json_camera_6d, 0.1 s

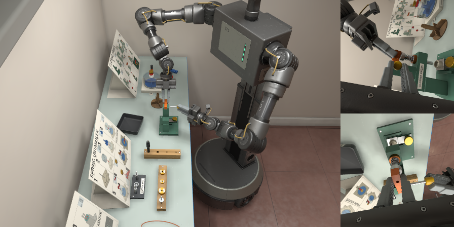R -25 -76 1793, -1 94 33, 100 1 0, 16. L 55 -31 1769, -81 -41 41, 0 71 71, 17. Base. Camera 1404, 1 -71 -71
{"right": {"position": [-0.025, -0.076, 1.793], "rotation": [0.000, -0.334, 0.942, 1.000, 0.011, 0.004], "gripper": 0.016}, "left": {"position": [0.055, -0.031, 1.769], "rotation": [0.581, -0.574, 0.577, -0.003, 0.708, 0.706], "gripper": 0.017}, "base": [0.000, 0.000, 0.000]}

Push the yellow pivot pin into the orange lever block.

{"right": {"position": [-0.025, -0.077, 1.797], "rotation": [0.002, -0.338, 0.941, 1.000, 0.011, 0.002], "gripper": 0.000}, "left": {"position": [0.054, -0.031, 1.769], "rotation": [0.581, -0.574, 0.577, -0.002, 0.708, 0.706], "gripper": 0.000}, "base": [0.000, 0.000, 0.000]}
